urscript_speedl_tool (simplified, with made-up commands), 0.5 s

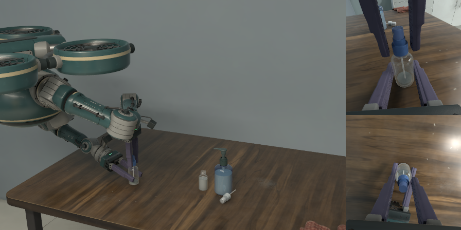R -162 701 1590, 0 100 0, -39 0 -92, 33. L -156 757 1586, 79 34 -52, -55 0 -83, 36. Camera 1539, -1 31 95, 100 2 0

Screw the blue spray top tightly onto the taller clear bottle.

right: speedl(in_tool([0.001, -0.001, -0.001, 0.00, 0.01, -2.05]), a=5)
right: rq_move(151)
left: speedl(in_tool([0.000, 0.000, 0.000, 0.00, 0.00, 0.00]), a=5)
left: rq_move(180)
